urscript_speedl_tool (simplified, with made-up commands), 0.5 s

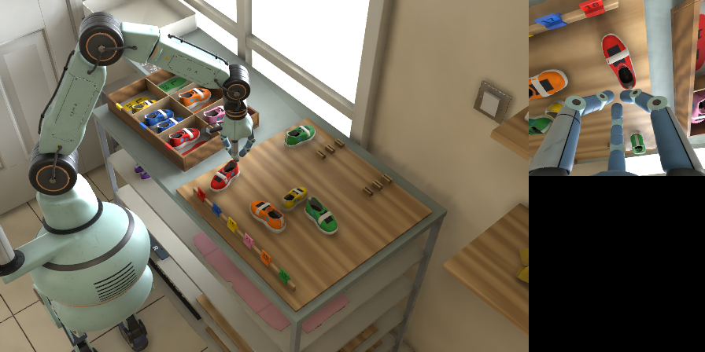R -66 1215 1281, -1 100 0, 8 0 100, 12, tips 0 -13 147, 12 7 146, -12 7 147. Base. Camera 2144, 1 71 70, 100 -1 0

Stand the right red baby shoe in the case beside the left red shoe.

speedl(in_tool([0.016, -0.012, 0.045, -0.01, 0.01, 0.00]), a=5)
rq_move(233)
set_thumb([0.000, -0.003, 0.000])
set_index([0.000, 0.000, 0.000])
set_middle([0.000, 0.000, 0.000])
set_base([0.000, 0.000, 0.000])
